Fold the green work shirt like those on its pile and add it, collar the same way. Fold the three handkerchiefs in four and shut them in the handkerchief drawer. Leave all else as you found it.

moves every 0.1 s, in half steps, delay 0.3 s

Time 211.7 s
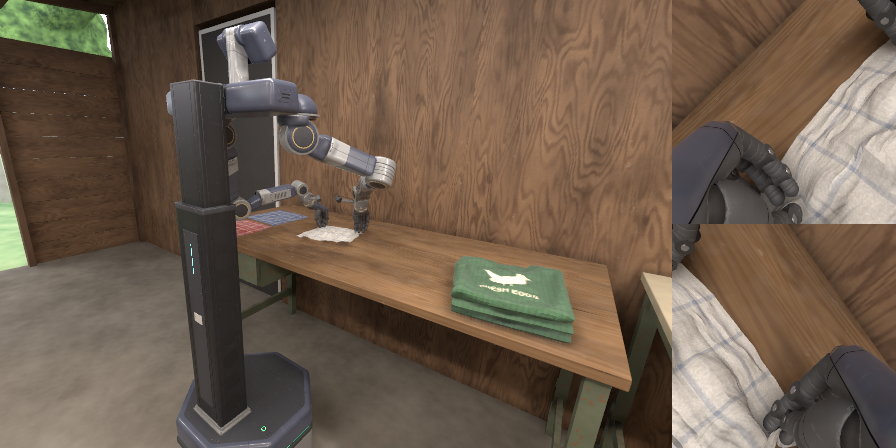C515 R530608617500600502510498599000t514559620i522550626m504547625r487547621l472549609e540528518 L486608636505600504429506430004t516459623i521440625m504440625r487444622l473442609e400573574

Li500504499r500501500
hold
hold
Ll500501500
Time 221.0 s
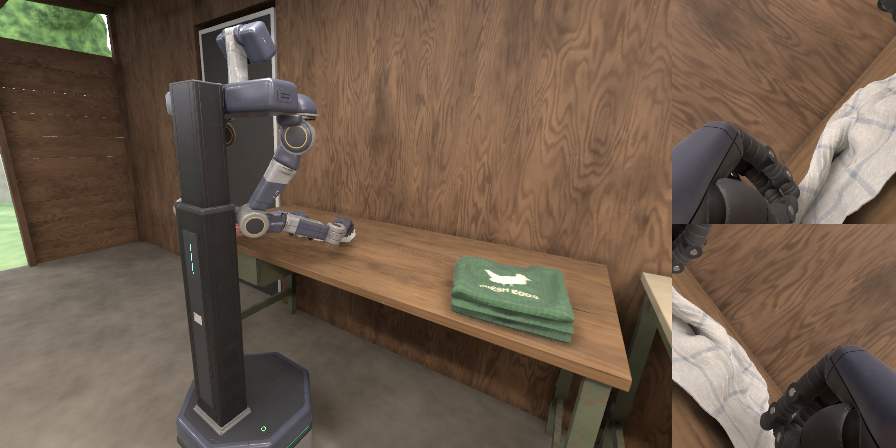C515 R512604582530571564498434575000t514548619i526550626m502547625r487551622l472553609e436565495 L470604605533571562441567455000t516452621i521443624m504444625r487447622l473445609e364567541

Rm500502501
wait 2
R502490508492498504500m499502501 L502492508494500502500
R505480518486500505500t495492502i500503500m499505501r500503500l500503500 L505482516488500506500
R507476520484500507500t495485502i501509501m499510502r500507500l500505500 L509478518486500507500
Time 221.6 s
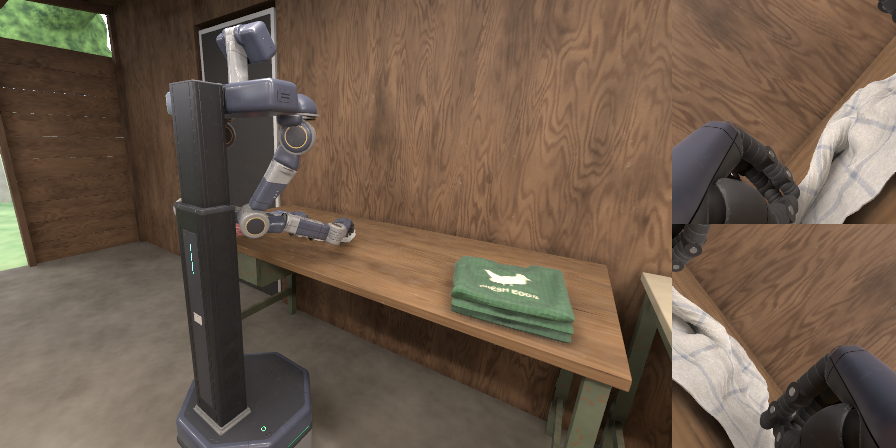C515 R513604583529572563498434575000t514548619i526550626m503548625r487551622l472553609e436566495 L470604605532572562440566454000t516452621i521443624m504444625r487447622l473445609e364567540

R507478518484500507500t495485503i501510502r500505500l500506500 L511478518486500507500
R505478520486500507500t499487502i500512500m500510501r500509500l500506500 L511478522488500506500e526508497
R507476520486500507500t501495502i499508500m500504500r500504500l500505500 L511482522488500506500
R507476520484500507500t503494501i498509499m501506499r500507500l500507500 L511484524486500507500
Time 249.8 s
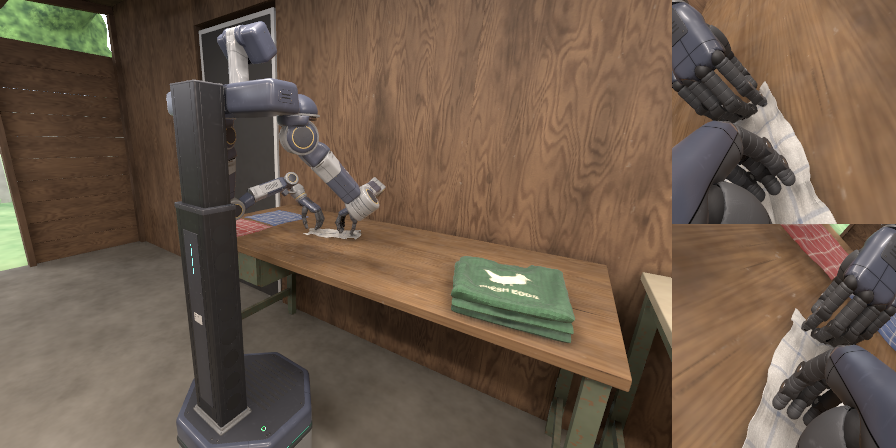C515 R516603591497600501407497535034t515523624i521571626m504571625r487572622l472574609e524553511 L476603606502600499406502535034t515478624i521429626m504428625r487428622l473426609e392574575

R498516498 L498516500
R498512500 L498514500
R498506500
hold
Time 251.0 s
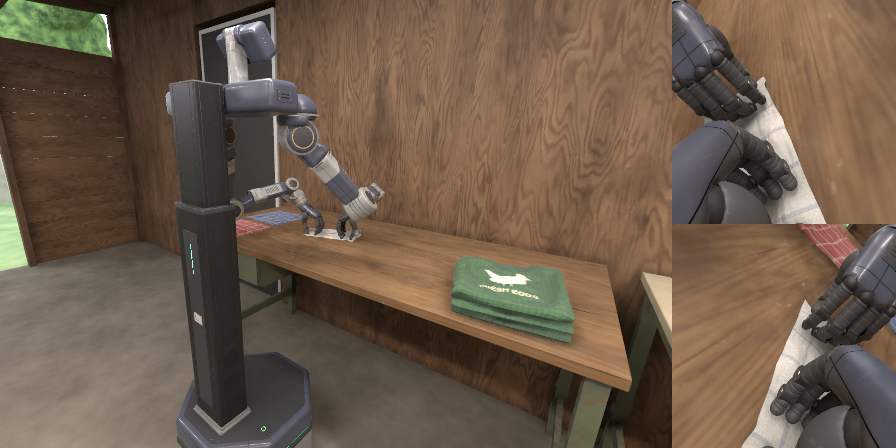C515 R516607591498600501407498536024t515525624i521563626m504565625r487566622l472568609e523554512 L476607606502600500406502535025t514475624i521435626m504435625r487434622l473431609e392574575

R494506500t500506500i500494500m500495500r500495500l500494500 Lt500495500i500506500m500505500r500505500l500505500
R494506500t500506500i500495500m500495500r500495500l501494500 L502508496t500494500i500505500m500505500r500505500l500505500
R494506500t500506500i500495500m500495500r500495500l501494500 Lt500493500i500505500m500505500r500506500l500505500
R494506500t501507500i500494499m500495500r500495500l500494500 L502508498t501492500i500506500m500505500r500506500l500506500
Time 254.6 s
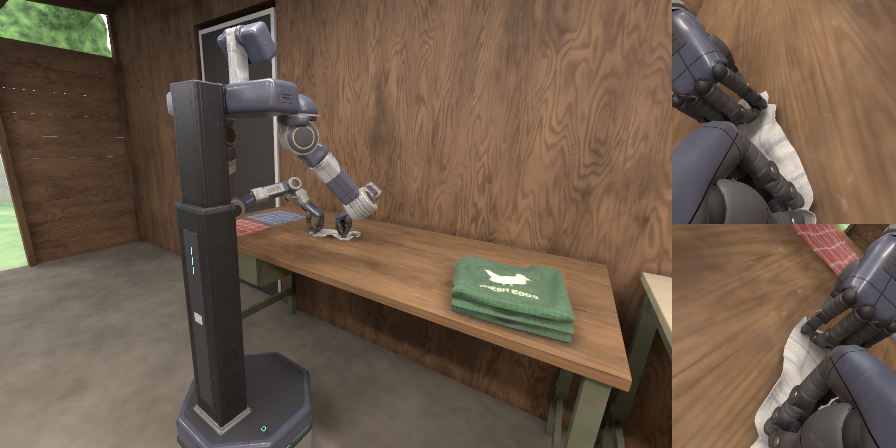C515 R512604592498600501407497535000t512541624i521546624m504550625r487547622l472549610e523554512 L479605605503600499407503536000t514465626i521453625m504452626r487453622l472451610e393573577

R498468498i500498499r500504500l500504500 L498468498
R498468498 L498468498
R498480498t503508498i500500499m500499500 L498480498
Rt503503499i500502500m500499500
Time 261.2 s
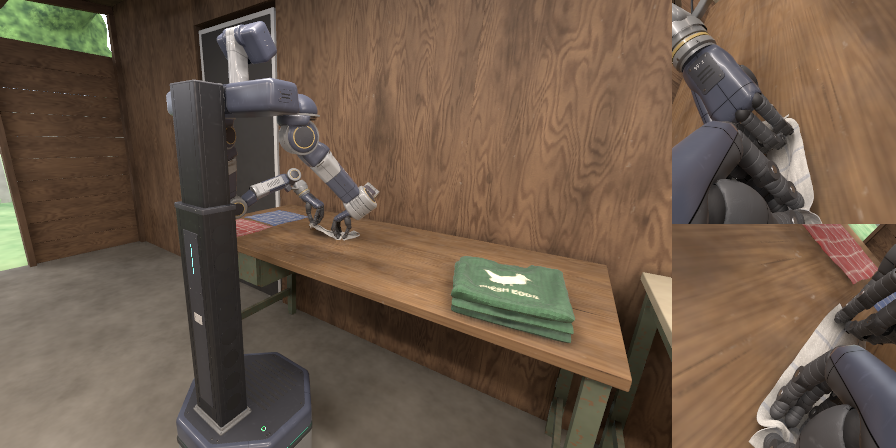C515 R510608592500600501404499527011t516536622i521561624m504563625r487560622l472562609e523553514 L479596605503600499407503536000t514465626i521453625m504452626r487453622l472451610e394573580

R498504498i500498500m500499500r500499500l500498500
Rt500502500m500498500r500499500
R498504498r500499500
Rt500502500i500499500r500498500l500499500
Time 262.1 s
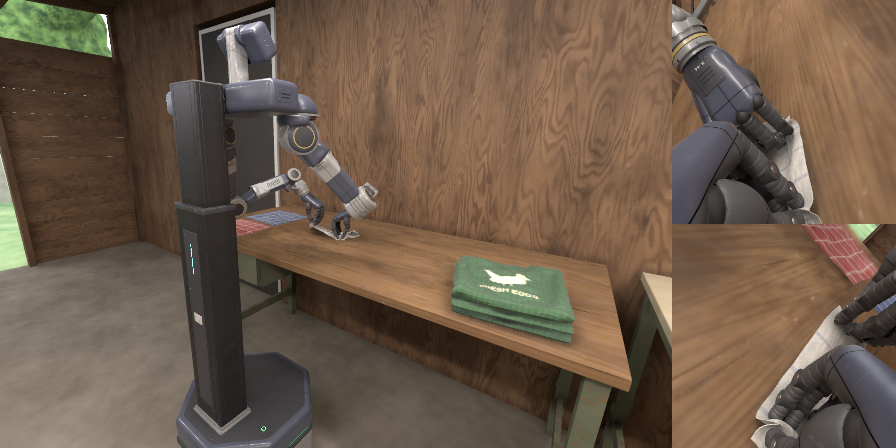C515 R509608593499600501404499527002t516540623i521556624m504558624r487555622l472557609e523554514 L479596605503600499407503536000t514465626i521453625m504452626r487453622l472451610e394573580

Rt500503499m500499500l500498500
hold
Rm500499500
hold
Ri500498500m500499500r500499500
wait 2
Rt500504499i500498499m500498499l500499500
hold
Rm500499500
hold
Rt500505498i500496499
R500502498t500506498m500498499
R500500498
R502498498
R500494498
R500488498
R500482498r500499500
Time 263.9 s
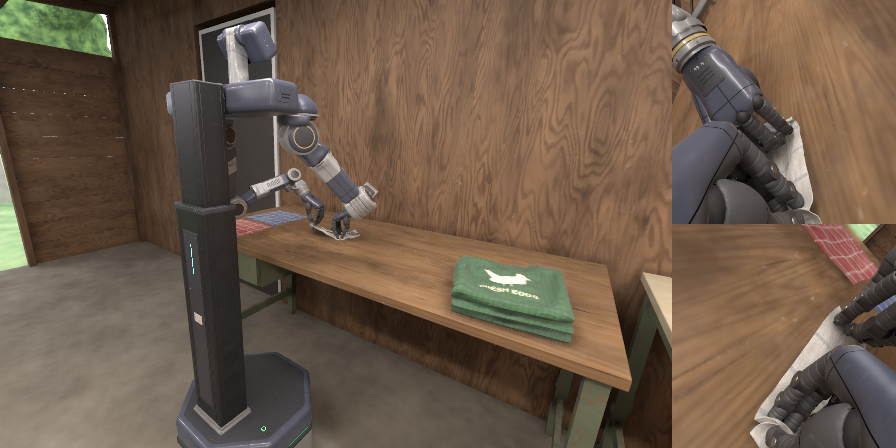C515 R509608593500600500404500527001t516540623i521556625m504556625r487553622l472554609e523554514 L479596605503600499407503536000t514465626i521452625m504452626r487453622l472451610e394573580

R498480498
R498478498
R498474498
R498470500
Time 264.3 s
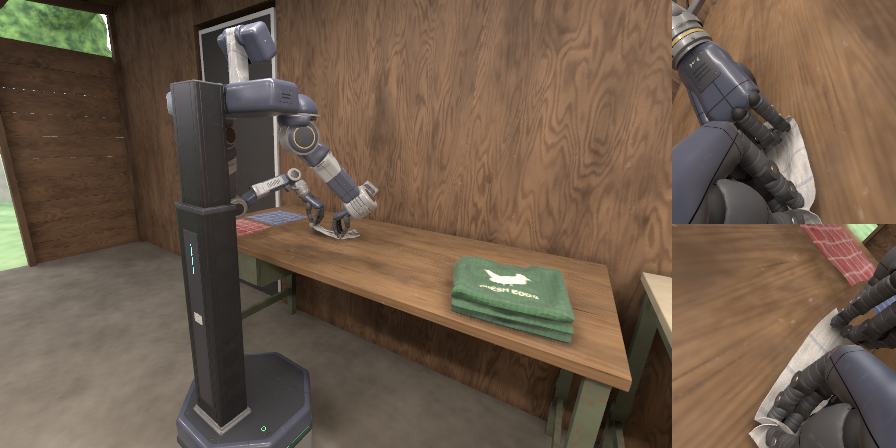C515 R510605592500600500404500527000t516541623i521556625m504556624r487552622l472554609e523553514 L479596605503600499407503536000t514465626i521452625m504452626r487453622l472451610e394573580

R498466500
R498468498
R498480498
hold
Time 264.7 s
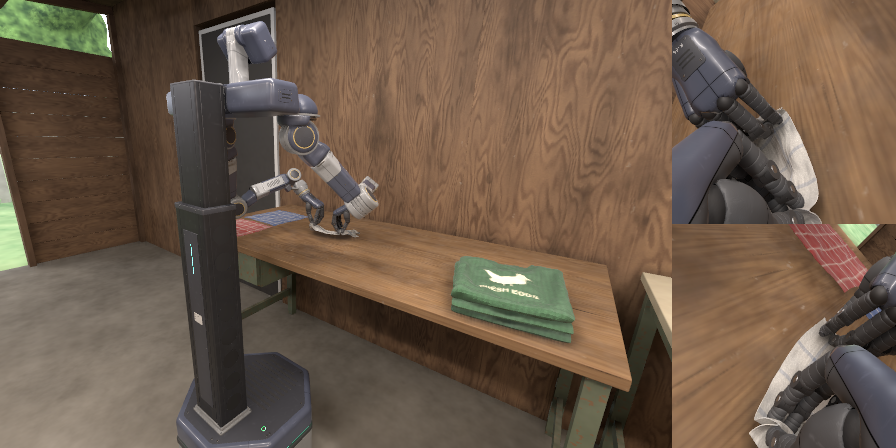C515 R510599593500600500404500527000t516541623i521556625m504556624r487552622l472554609e524552514 L479596605503600499407503536000t514465626i521452625m504452626r487453622l472451610e394573580

hold
hold
R498496498 L498496498
R496482496500504500500 L496482500500502502500
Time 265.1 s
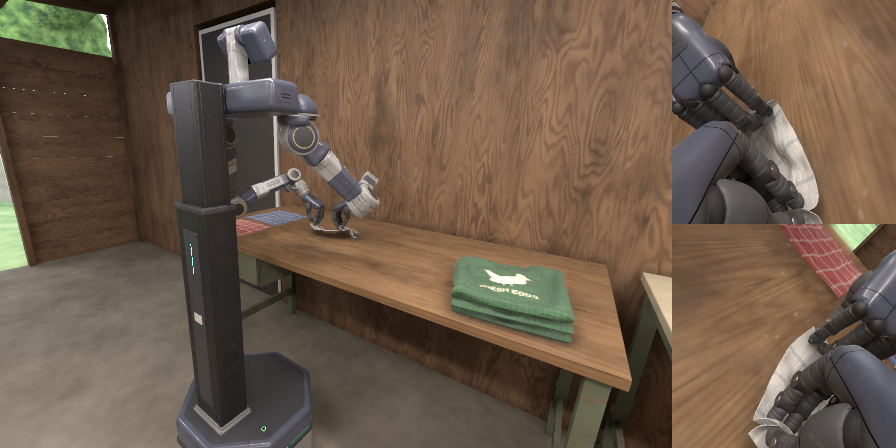C515 R510596592500600500404500527000t516541623i521556625m504556624r487552622l472554609e525551514 L479596605503600499407503536000t514465626i521452625m504452626r487453622l472451610e394573580

R496466494500510500500 L494466500500504502500
R496460494500512500500e510494488 L492460500502506500500
R494460492500512500500 L492460500502506500500
R494458492500512500500 L492460500500506502500
R494458494500512500500 L492458500500506502500
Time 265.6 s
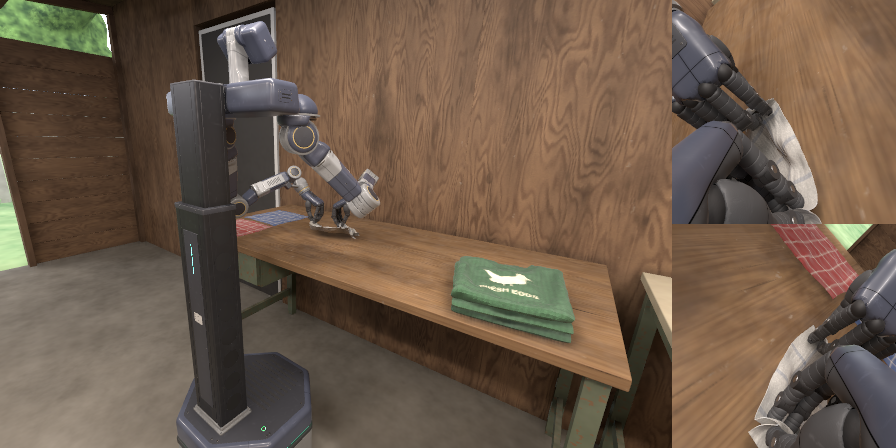C515 R509591592500600500405500532000t516541623i521556625m504556624r487552622l472554609e526551512 L479591605502600499407502538000t514465626i521452625m504452626r487453622l472451610e395572583

R496460494500512500500 L492458500500506502500
R494460492498512500500 L492460498500506502500
R488460488498508500500 L490462496500506502500
R485462483498506500500 L486462491498506502500
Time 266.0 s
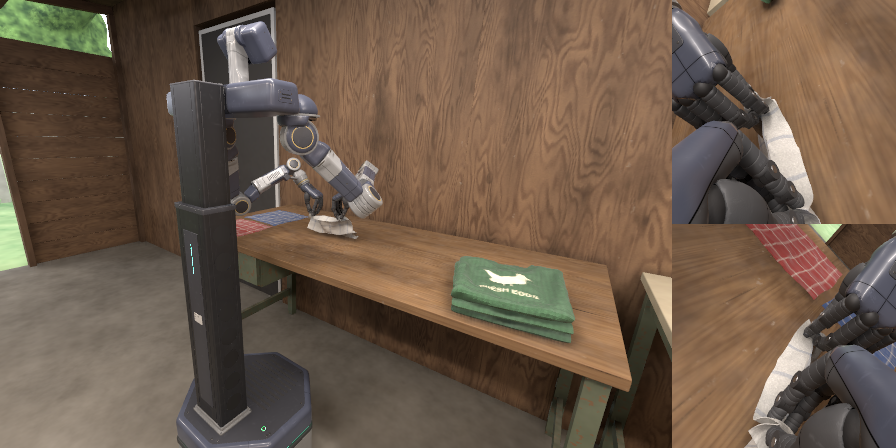C515 R508582591500600500408500540000t516541623i521556625m504556624r487552622l472554609e527551510 L477582605501600500409501542000t514465626i521452625m504452626r487453622l472451610e397570588

R483464481498506502500 L482462489498506502500
R481464483498506502500 L482464489498508502500
R481464481498506502500 L484464489498508502500
R481464481498506502500e508490496 L484464489498506500500
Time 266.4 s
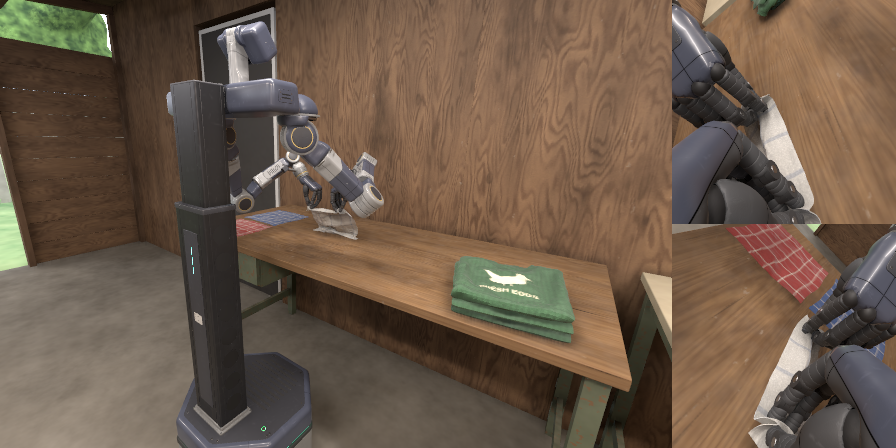C515 R506574588500600499411500546000t516541623i521556625m504556624r487552622l472554609e528550508 L475574604499600499411500546000t514465626i521452625m504452626r487453622l472451610e399568593

R481464483496506502500 L484464489496506500500
R483462481496508502500 L484462491496506502500e503484528
R483462481498506502500 L484462491498506502500e497480538
R483464481498506500500 L482464489498506502500e493478538
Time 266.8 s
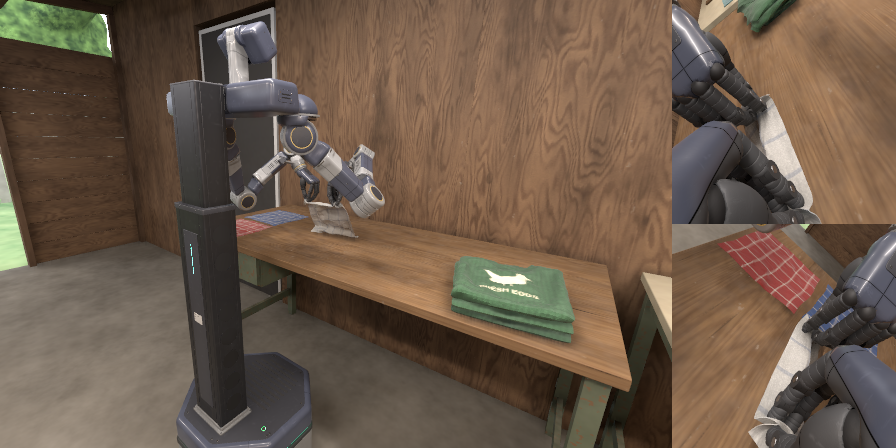C515 R502566584498600498414500550000t516541623i521556625m504556624r487552622l472554609e529549507 L471566602499600498414500551000t514465626i521452625m504452626r487453622l472451610e401566596

R479468479496506502500 L483468485496506502500e491478534
R477470477496506504500 L483470483496506504500e491478532
R479472477496506504500 L481472483496506504500e491478532
R479472475494506504500 L481472481496506504500e489478532
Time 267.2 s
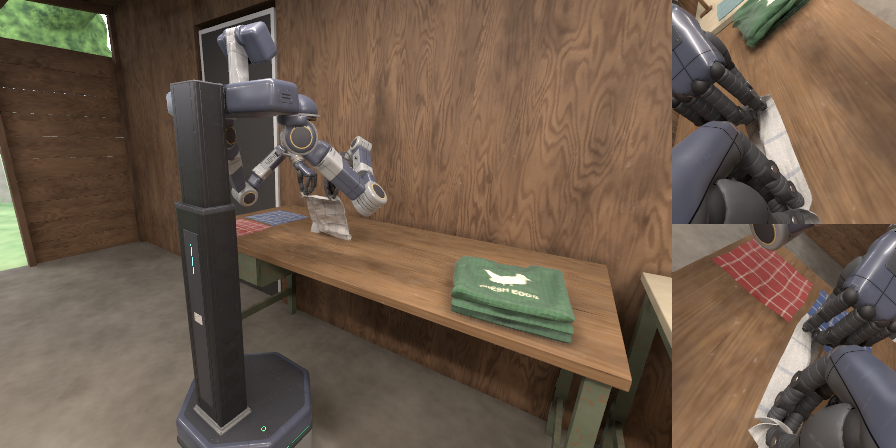C515 R498558580497600496416500555000t516541623i521556625m504556625r487552622l472554609e530548507 L468558600497600495416500555000t514465625i521452625m504452626r487453622l472451610e399561604

R477470475494506502500e514484497 L481472481494506504500e489476532
R477470477496504502500e522474491 L483470483494506504500e489474530
R477472475496504504500e516478493 L483470483496504502500e489472530
R481474477496506504500 L483474483496504502500e487474528
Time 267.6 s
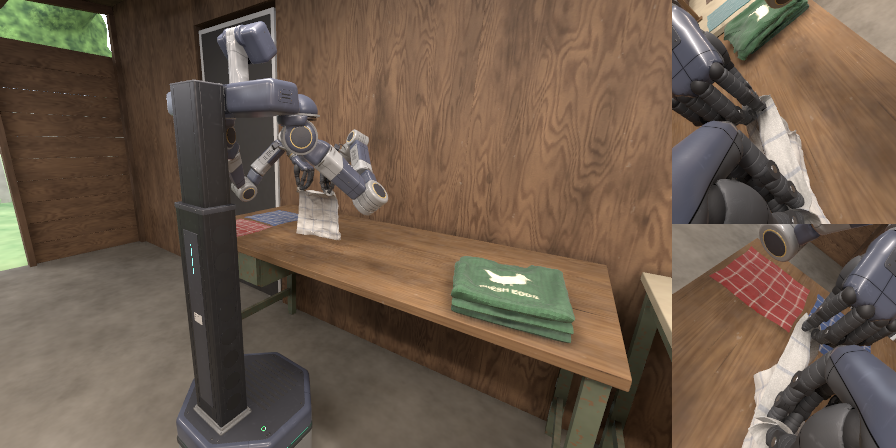C515 R494552575494599492419500559000t516541623i521556625m504556625r487552622l472554609e532546507 L464552596494600493419500559000t513465625i521452625m504452626r487453622l472451610e397556611

R487484485 L488484488496504502500e493484518
hold
hold
hold
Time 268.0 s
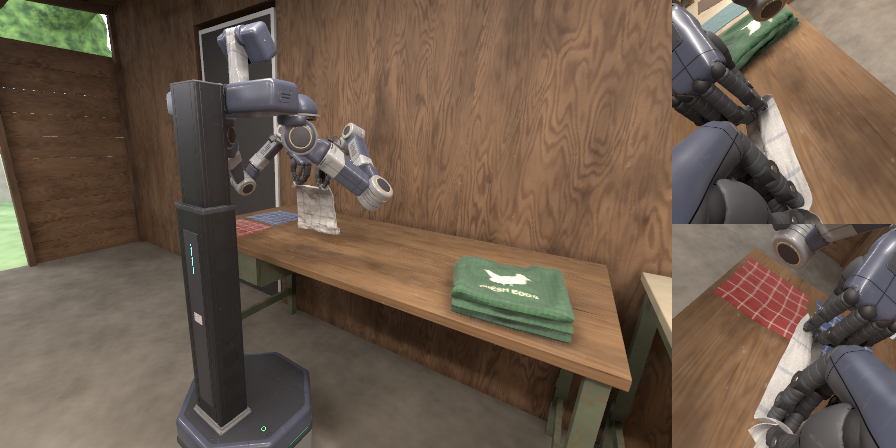C515 R489546570492599490421500562000t516541623i521556625m504556625r487552622l472554609e534543505 L461546592492599489421500562000t513465625i521452625m504452626r487453622l472451610e395551616

hold
hold
hold
hold
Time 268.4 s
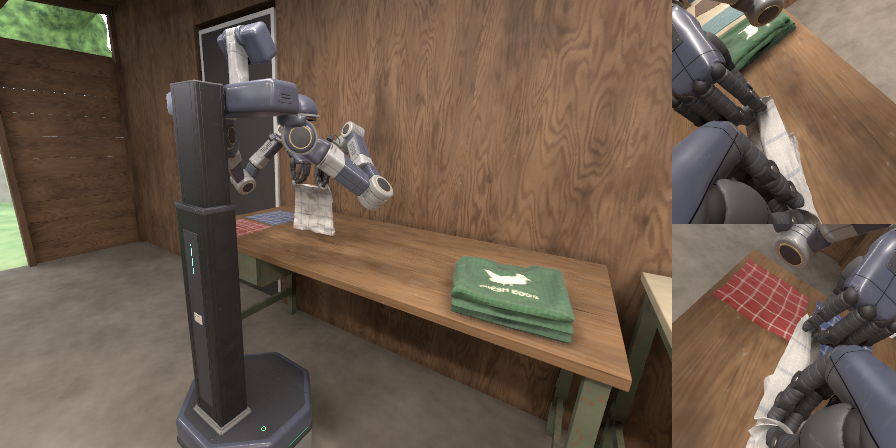C515 R489546570492599489421500562000t516541623i521556625m504556625r487552622l472554609e534543505 L461546592492599489421500562000t513465625i521452625m504452626r487453622l472451610e395551616

hold
hold
hold
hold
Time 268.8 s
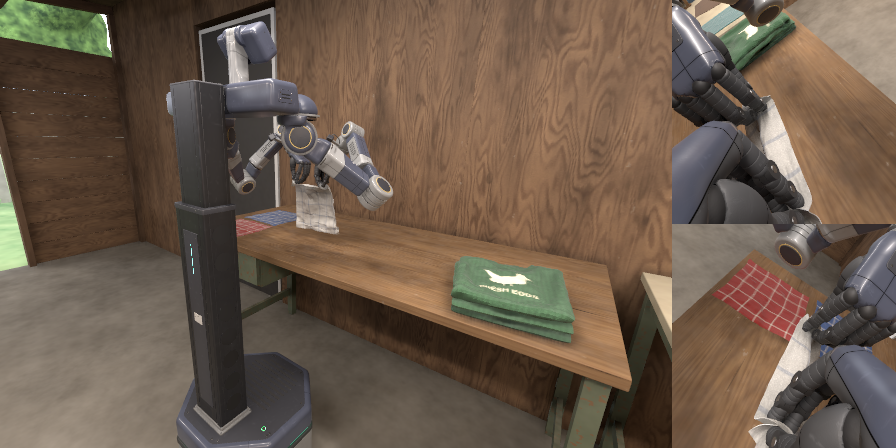C515 R489546570492599489421500562000t516541623i521556625m504556625r487552622l472554609e534543505 L461546592492599489421500562000t513465625i521452625m504452626r487453622l472451610e395551616

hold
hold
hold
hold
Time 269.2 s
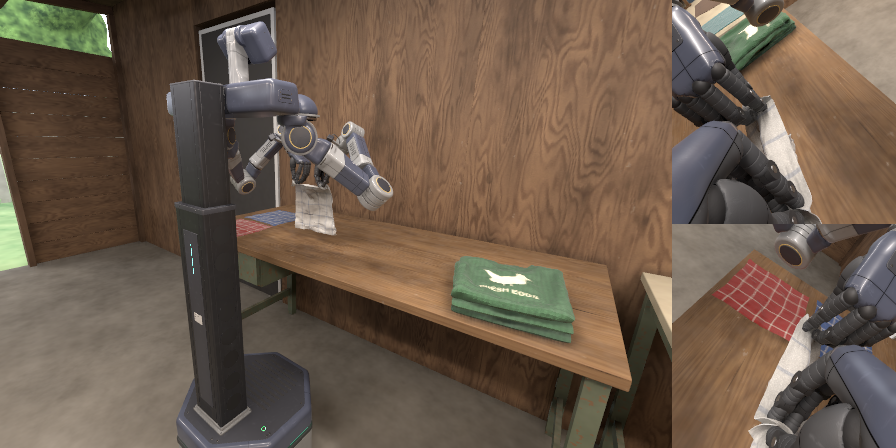C515 R489546570492599489421500562000t516541623i521556625m504556625r487552622l472554609e534543505 L461546592492599489421500562000t513465625i521452625m504452626r487453622l472451610e395551616

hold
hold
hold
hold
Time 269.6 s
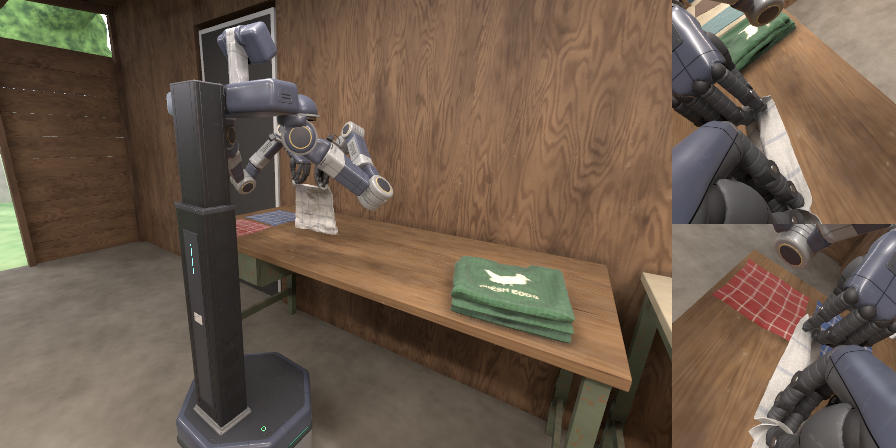C515 R489546570492599489421500562000t516541623i521556625m504556625r487552622l472554609e534543505 L461546592492599489421500562000t513465625i521452625m504452626r487453622l472451610e395551616

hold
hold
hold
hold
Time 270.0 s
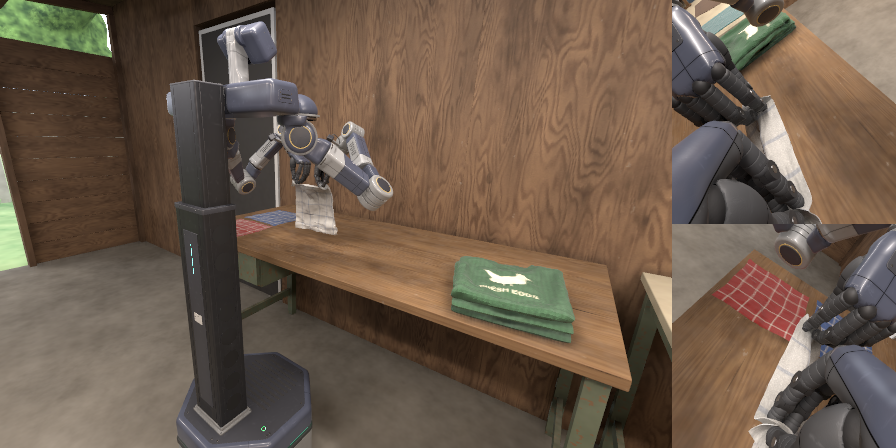C515 R489546570492599489421500562000t516541623i521556625m504556625r487552622l472554609e534543505 L461546592492599489421500562000t513465625i521452625m504452626r487453622l472451610e395551616

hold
R500506500 L500506500502500500500e494498502
R502514502502500498500 L502514502504500498500e484500501
R504518504 L502518504e482500499
R504518504504500496500 L502518506502500498500e482502499
R504518504 L504520506504500496500e484502499
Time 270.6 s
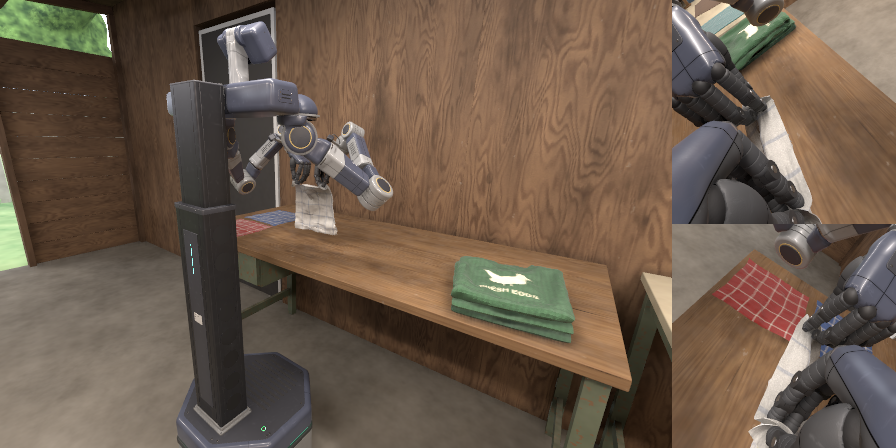C515 R489547571492599490421500562000t516541623i521556625m504556625r487552622l472554609e534544505 L461547593492599490421500562000t513465625i521452625m504452626r487453622l472451610e393551616

R504518506504500498500 L504520506504500496500e484500501
R506520506504500496500 L504518506504500498500e484498501
R506520506 L504520508504500498500e486498499
R506520508504500498500 L506520508504500496500e488504496
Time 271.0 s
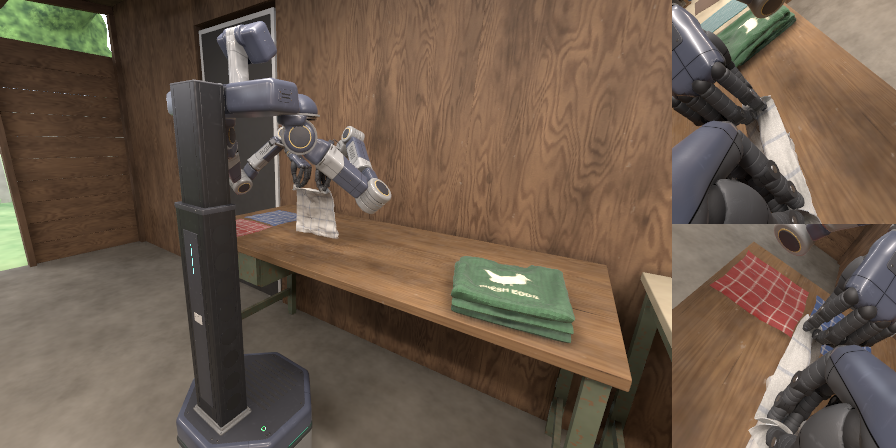C515 R490552572494600492421500561000t516541623i521556625m504556625r487552622l472554609e532546503 L462552594494600492421500562000t513465625i521452625m504452626r487453622l472451610e390551616

R508522510504500496500 L508522510
R510522512504500496500 L510522512504500496500
R511522514504500496500 L509524514
R511524514504500498500 L511524514504500496500
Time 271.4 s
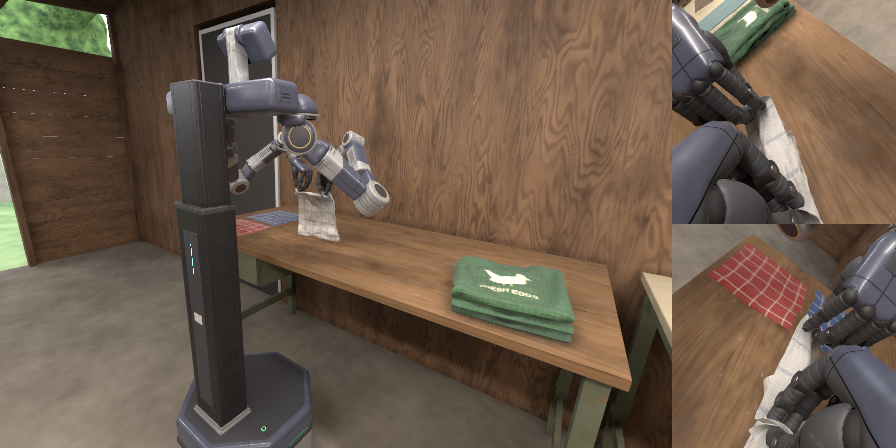C515 R492556574496600495421500562000t516541623i521556625m504556625r487552622l472554609e530548502 L464556596496600495421500562000t513465625i521452625m504452626r487453622l472451610e387552615

R511524514504500498500 L511524514504500496500
R511524514504500496500 L511524516
R513524517 L513524517504500498500
R513524519502500498500 L513524517504500498500
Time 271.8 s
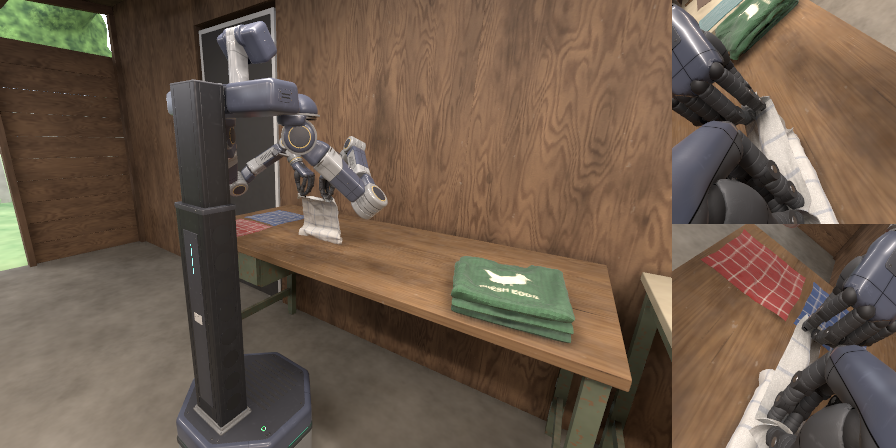C515 R495561578498600497421500561000t516541623i521556625m504556625r487552622l472554609e529550501 L467562600498600497421500562000t513465625i521452625m504452626r487453622l472451610e387554613

R515524519504500498500 L513524519
R515524519 L515524521502500498500
R515524519 L515522521
R515522521 L513522521
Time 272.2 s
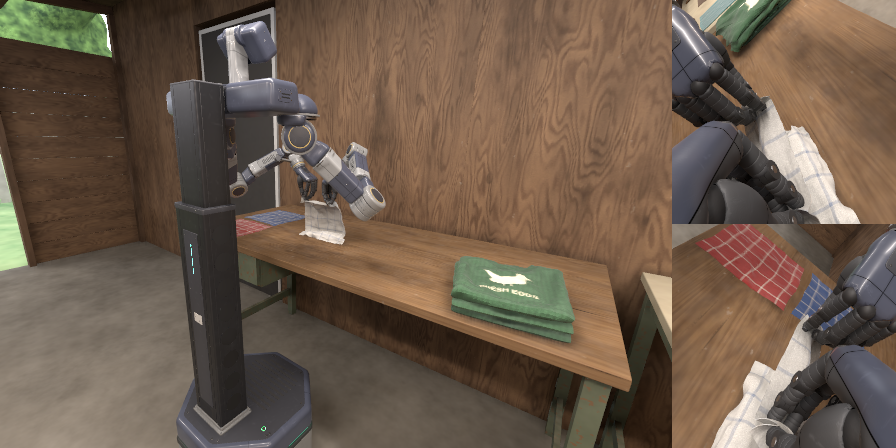C515 R498567582500600499421500561000t516541623i521556625m504556625r487552622l472554609e528551502 L470567604499600499421500562000t513465625i521452625m504452626r487453622l472451610e387555612

R515522521500500498500 L515522521
R515522521 L515522521
R515520521 L515522521
R515520521 L515520521
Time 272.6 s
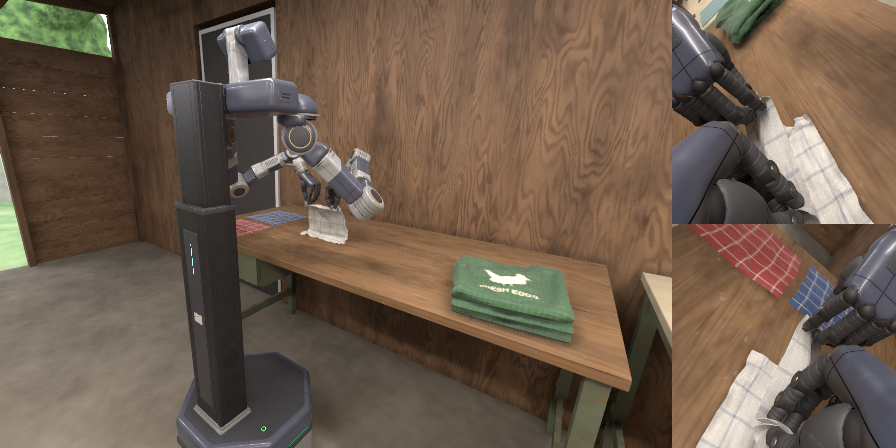C515 R502573587500600500421500561000t516541623i521556625m504556625r487552622l472554609e527552504 L474573609500600500421500562000t513465625i521452625m504452626r487453622l472451610e389555612

R515520519 L515518521
R515518519 L515518521
R515518519e507490514 L515518519
R515518519 L513518519
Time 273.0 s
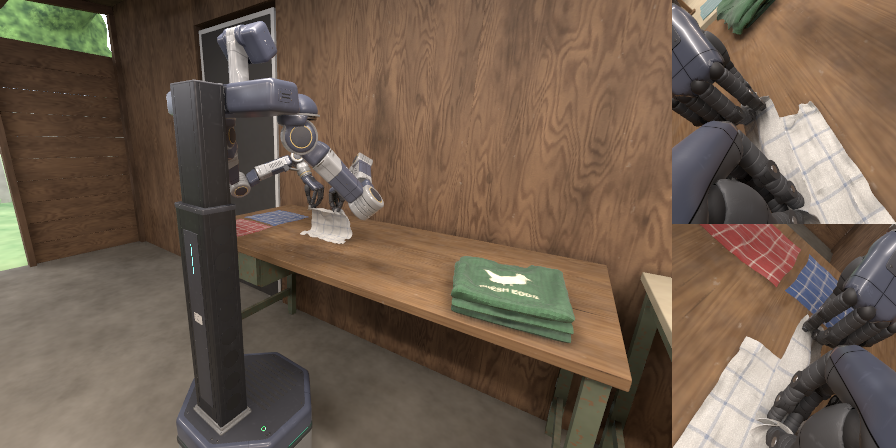C515 R506578592500600500421500561000t516541623i521556625m504556625r487552622l472554609e527551506 L477578614500600500421500562000t513465625i521452625m504452626r487453622l472451610e391554613

R515516519500500500500 L513516519
R515516519 L513516519
R513516519 L513516519
R513516519 L513516519
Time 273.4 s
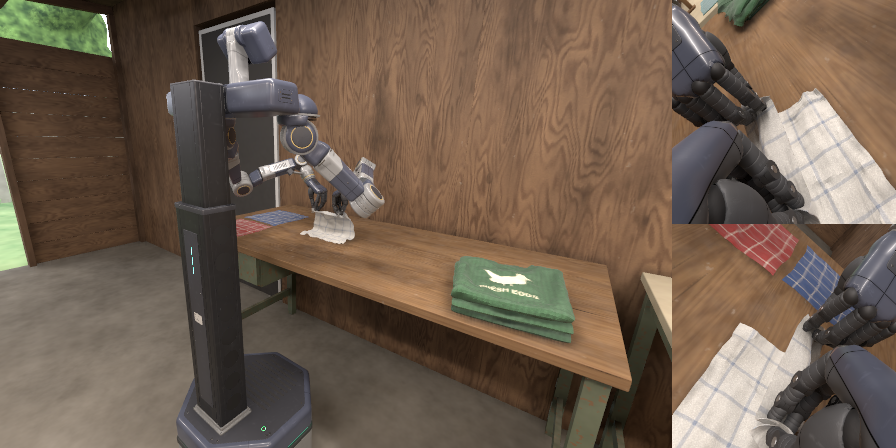C515 R510582597500600500421500561000t516541623i521556625m504556625r487552622l472554609e528550510 L481582619500600500421500562000t513465625i521452625m504452626r487453622l472451610e394553614

R515516517 L513516519
R513514517 L513514517
R511512516 L513514517
R508508508
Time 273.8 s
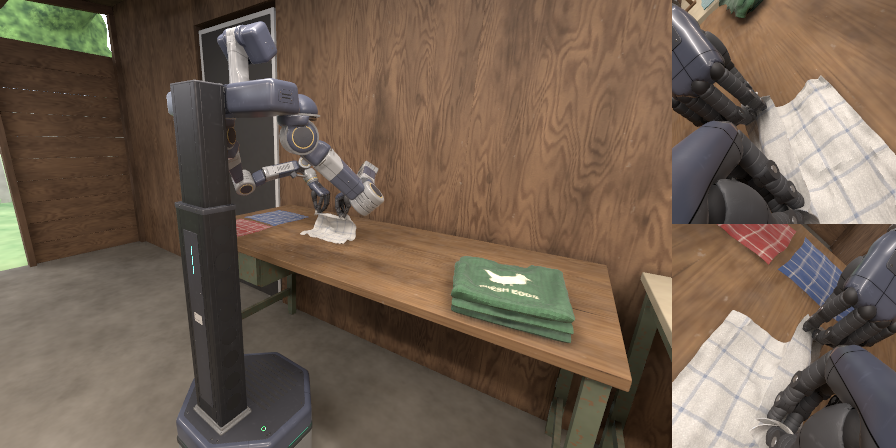C515 R513586601500600500421500561000t516541623i521556625m504556625r487552622l472554609e528549513 L484586623500600500421500562000t513465625i521452625m504452626r487453622l472451610e397552615

R502502502 L500502502
hold
hold
R498500496
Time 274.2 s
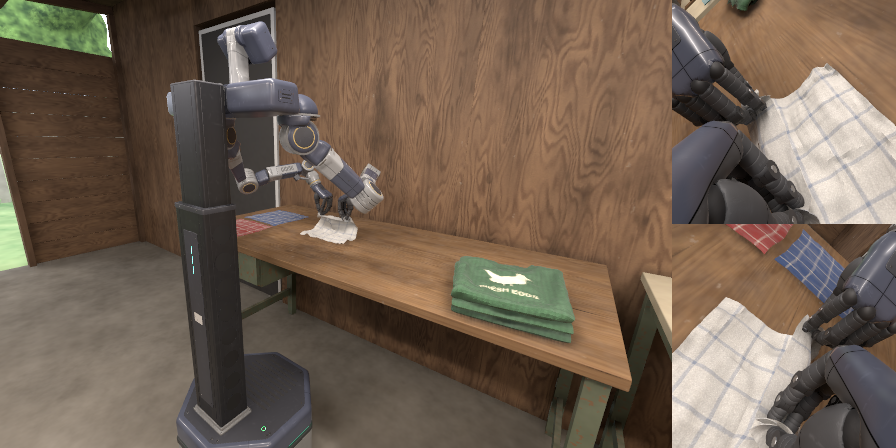C515 R515588604500600500421500561000t516541623i521556625m504556625r487552622l472554609e528548515 L487588626500600500421500562000t513465625i521452625m504452626r487453622l472451610e399551616

R494502492 L494500492
R491502486 L491502484
R489502482 L487502481
R489502482 L487502481
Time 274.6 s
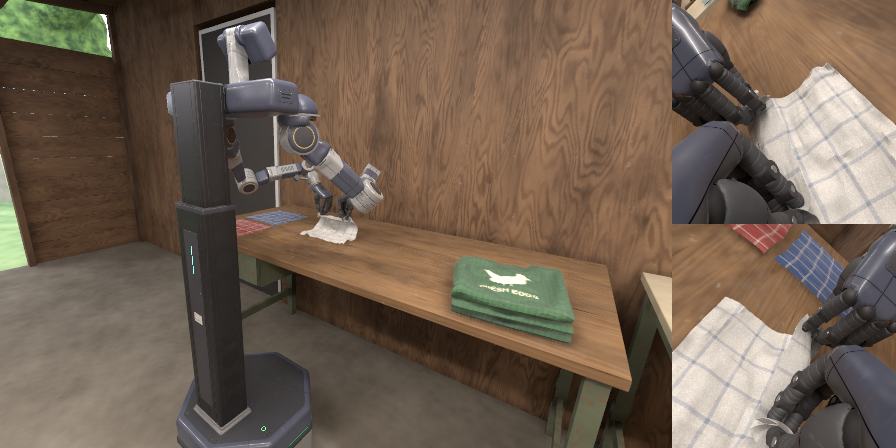C515 R515589603500600500421500561000t516541623i521556625m504556625r487552622l472554609e528548515 L487588625500600500421500562000t513465625i521452625m504452626r487453622l472451610e398551616

R487504481 L489504482
R487506481 L489506484
R489506482 L487506481
R489506480 L487506479
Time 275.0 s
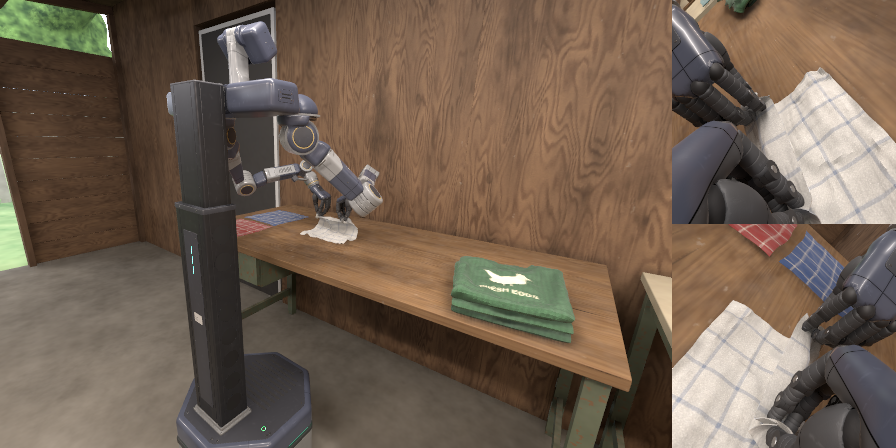C515 R513589600500600500421500561000t516541623i521556625m504556625r487552622l472554609e527551511 L484589622500600500421500562000t513465625i521452625m504452626r487453622l472451610e396554613

R487508479 L487508479
R487510479e495508482 L487510481
R487510477e495508480 L487512479
R487510477e491510482 L487512479
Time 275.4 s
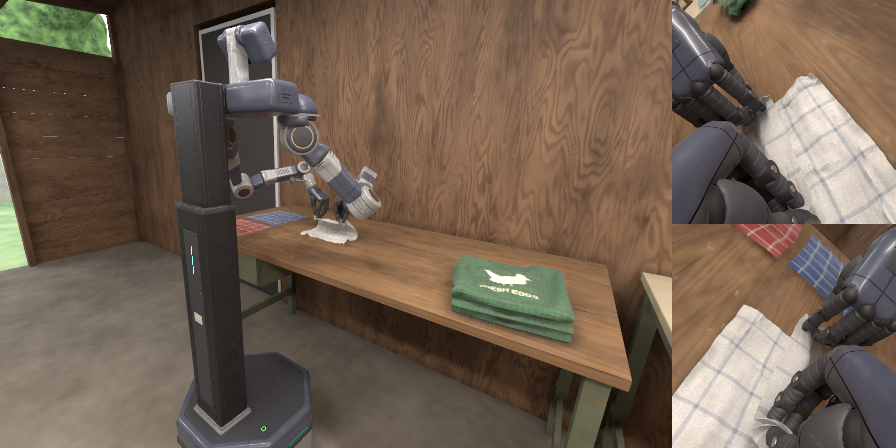C515 R510591596500600500421500561000t516541623i521556625m504556625r487552622l472554609e525554507 L482591618500600500421500562000t513465625i521452625m504452626r487453622l472451610e393557610

R487514479e489512484 L485512479
R487514479 L485514479
R487516479 L487516479
R489516480 L489516480
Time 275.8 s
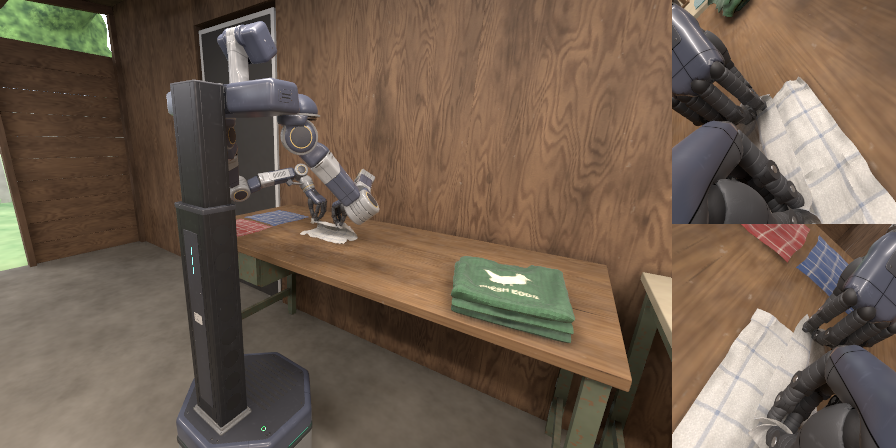C515 R507593592500600500421500561000t516541623i521556625m504556625r487552622l472554609e523556503 L479594614500600500421500562000t513465625i521452625m504452626r487453622l472451610e390560607

R489516482 L487516481
R489516484 L487516483
R489518484 L489518484
R489518484 L489520484
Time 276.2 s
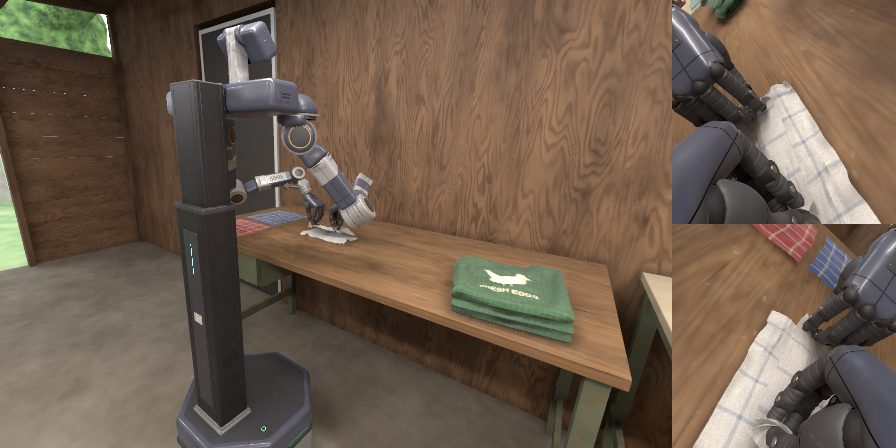C515 R505597588500600500421500561000t516541623i521556625m504556625r487552622l472554609e519559499 L477597610500600500421500562000t513465625i521452625m504452626r487453622l472451610e388563602

R489520484 L491518486
R491520486 L491518486
R491518486 L489520486
R491516486 L490518488
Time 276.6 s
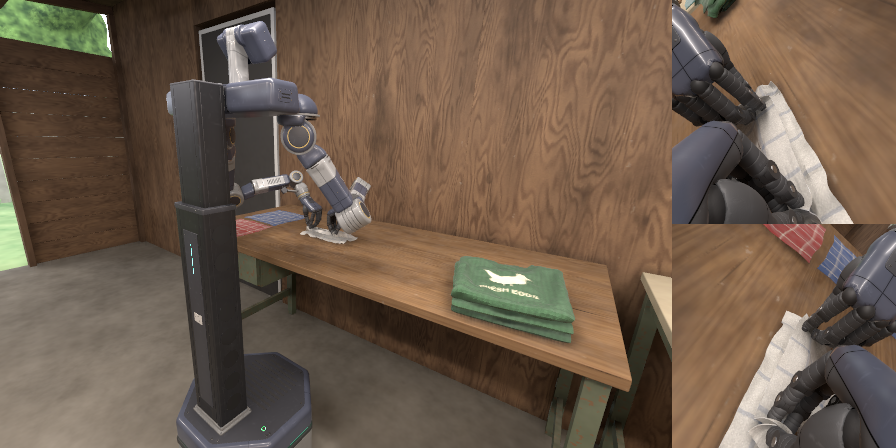C515 R503601584500600500421500561000t516541623i521556625m504556625r487552622l472554609e515562496 L474602606500600500421500562000t513465625i521452625m504452626r487453622l472451610e386565598

R494510492 L494510492
hold
hold
hold
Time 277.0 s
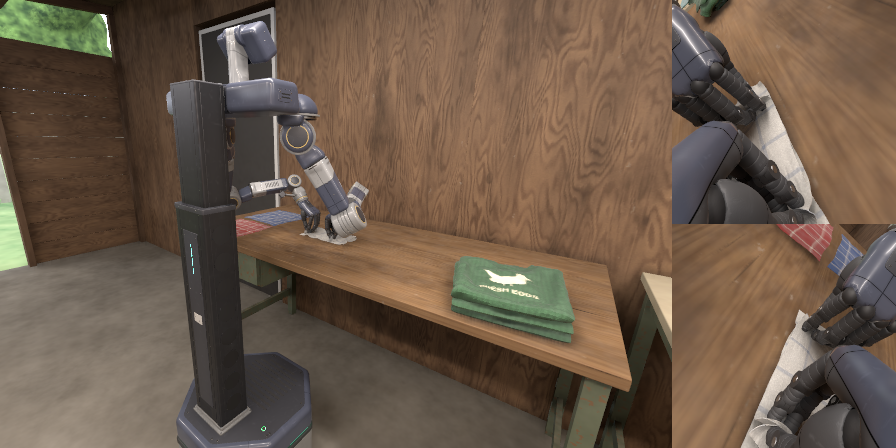C515 R501605582500600500421500561000t516541623i521556625m504556625r487552622l472554609e512564493 L473606604500600500421500562000t513465625i521452625m504452626r487453622l472451610e384567594

R498508498 L498506498
R498514498 L498514498
R500510496t500503499i500498499m500499500r500502500l500502501 L496510500t502486496i499503499m500501499r500498500l500498500
R502502496t500496501i500503500m500503500r500508500l499507501 L494504502t502491498i500498500m500497500r500495500l499495500
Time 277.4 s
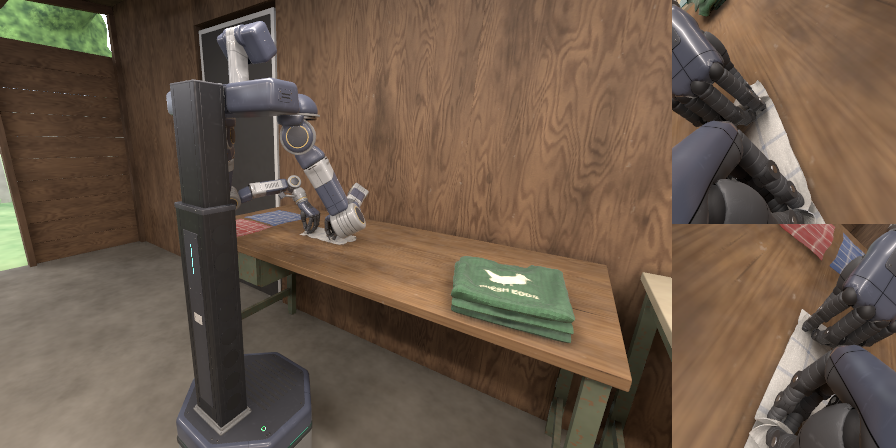C515 R501606582500600500421500561000t516541623i521556625m504556625r487552622l472554609e512564493 L472606604500600500421500562000t513465625i521452625m504452626r487453622l472451610e384567594

R504502496t500491502i500506501m500506501r500508500l501508500 Lt502499499i500490501m500490500r501493499l500491500
R504502496t499490502i500506501r500508500l501507500 L496504502t502497499i500491501m500494500r500493500l500495500
R504500496t499490501i500508501m500506501r500507500l501507500 L494504502t502504499i500485500m500490499r500491500l501494500
R504502496t500492500 L494504502t502503500i500491499m500496500r500495500l500496500
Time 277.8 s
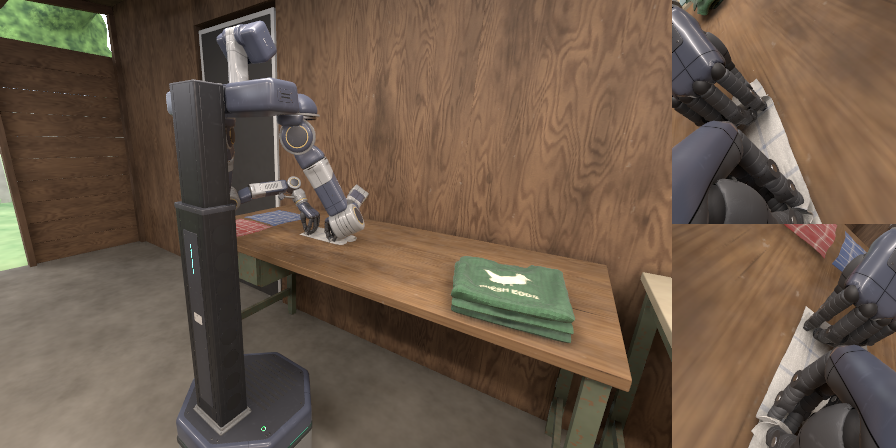C515 R501608581500600500421500561004t515539623i521558625m504558625r487556622l472558610e512564493 L472607604500600500421500562000t513463625i521450625m504450625r487450622l472447609e384568593

R504502496t500490500i500509500m501507500r500505500l500505500 L496502502t501509500i500488498m500494500r500493500l500493500
R502502496m501506500 L496502502t501509500i500490499r500495500l500493500
R502502496t500491501i499509501m500508500r500504500l500504500 L494502502t500511500i500495500m500495500r500495500l500494500
R502502494t500491501i499509501m500508500r500505500l500505500 L494502502t500511501i500499502m500493501r500495500l500495500
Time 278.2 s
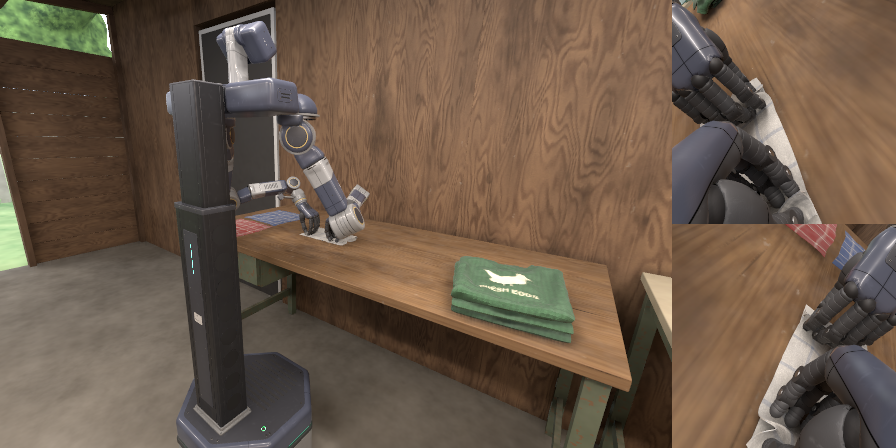C515 R502607580500600500421500561022t515528624i521565625m504565625r487565622l473567609e512564493 L471608605500600500421500562011t515464624i521437624m504440625r488440621l472439609e384568593

R502502494t500492500i500508500m500507500 L494502502t500509501i500502502m500493501
R502502496t500492500i500508500m500503500r500505500l500505500 L494502502t500509501i500500501m500492501r500496500l500496500e496498506
R502502496m500499500 L494504502
R502502496t500494500i500506500m500501500r500504500l500504500 L494504502t500505500i500498500m500496500r500497500l500496500
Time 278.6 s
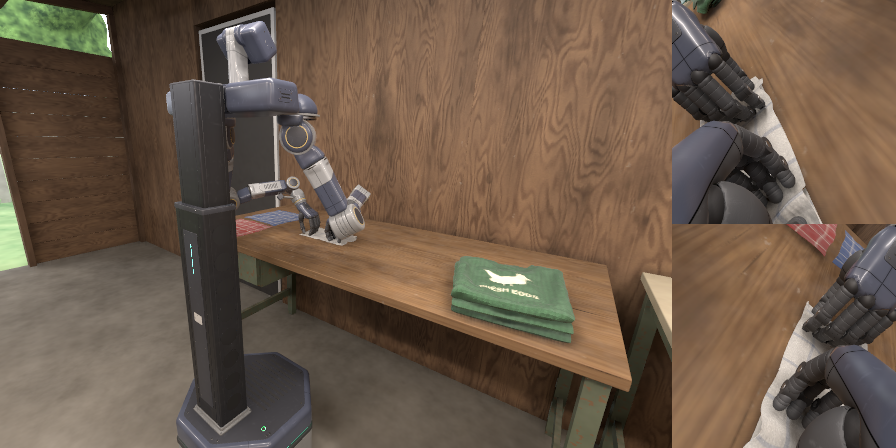C515 R503607580500600500421500561038t515520624i520573625m504574625r487570622l473572609e511564492 L470607605500600500421500562027t516474624i521431625m504434625r488434621l472432610e383568593

R502502496 L494504502
R502502496t501494500i501506500m499504501r500504500l500504500 L494504502t500504500i500497500m501496500r500496500l500496500
R502502496i501504500m499503500e506496496 L494504504t500499500
R504502496t501495500i501505500m500505500r500504500l500504500 L494504504i500496500m500495500r500496500l500497500
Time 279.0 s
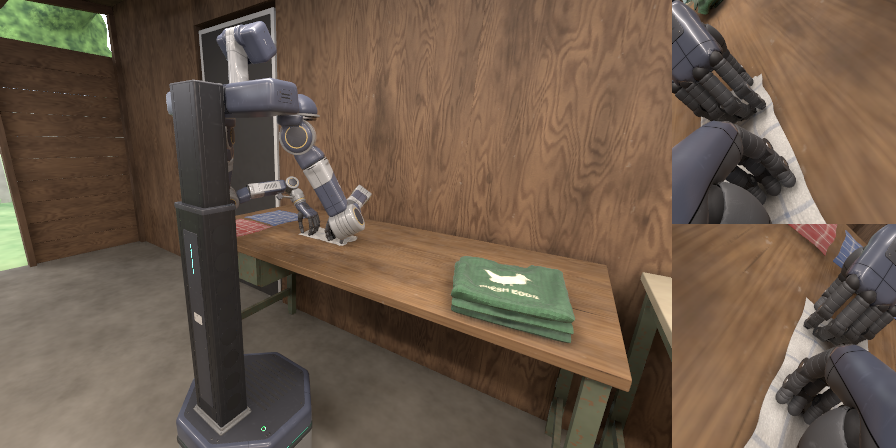C515 R504608579500600500421500561048t515514624i520579625m504576625r487576622l473577610e511564492 L470607606501600500421500562039t515482624i521429626m504428625r488430621l472428610e382568593

R504502496m500505500 L494504502
R504500496t500499500i500504500m500507500r500504500l500504500 L494504502t499501500i500496499m500496499r500496500l500496500
R502500496t499502500i500502500 L494502502m500497500
R502502496
